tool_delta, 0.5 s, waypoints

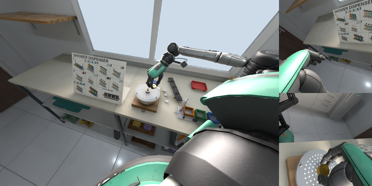R 98 389 435, 0 100 0, -89 0 -46, 22, tips 15 28 124, 23 64 125, 6 66 125, -10 43 56, -22 41 51. L -361 164 127, 0 100 0, 53 0 -85, 96, tips 15 12 123, 21 -106 124, 4 -106 125, -13 -107 122, -28 -104 102. Base. Head -32 45. Camera 555, 1 72 69, 100 -2 0

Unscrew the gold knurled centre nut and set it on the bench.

R513491500499500544485t502520494i499491497m500489496r500500499l500500500 L500500500
